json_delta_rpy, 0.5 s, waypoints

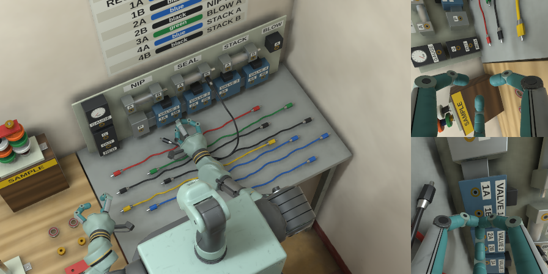R 653 -211 73, 100 0 -4, 3 -61 79, 0, tips 0 -9 135, 5 3 133, -7 5 135. L 465 163 139, 87 -24 -42, -48 -23 -85, 41, tips 0 29 132, 25 -14 133, -25 -14 133. Base. Camera -334 193 1761, 45 -23 -86, -47 -89 -1

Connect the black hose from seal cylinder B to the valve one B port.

{"right": {"position": {"x": -52.3, "y": 54.4, "z": 30.5}, "rotation": {"roll": 5.0, "pitch": 0.8, "yaw": 10.2}, "thumb": {"thumb_x": 0.0, "thumb_y": 4.0, "thumb_z": -4.0}, "index": {"index_x": -3.3, "index_y": -2.0, "index_z": -3.3}, "middle": {"middle_x": 6.0, "middle_y": -4.0, "middle_z": -5.0}}, "left": {"position": {"x": -0.1, "y": 0.1, "z": 0.1}, "thumb": {"thumb_x": 0.0, "thumb_y": 0.8, "thumb_z": 0.1}, "index": {"index_x": 0.5, "index_y": -0.3, "index_z": -0.1}, "middle": {"middle_x": -0.2, "middle_y": 0.1, "middle_z": 0.1}}, "base": {"forward": -0.1, "left": 0.2, "turn_left": 0.0}}
